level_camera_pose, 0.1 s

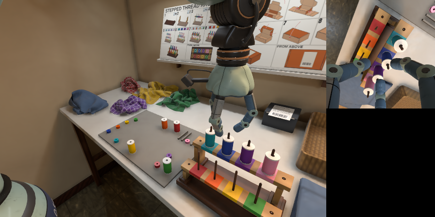R 134 227 328, 0 100 -2, 70 1 72, 38, tips 0 -28 147, 23 14 146, -24 13 146. Base. Camera 1228, -4 46 89, 100 8 0
R533557332500600498570501572038t500500500i500500500m500500500 B500500500

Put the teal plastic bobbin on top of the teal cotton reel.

R522557339500600498570501572039i501501500
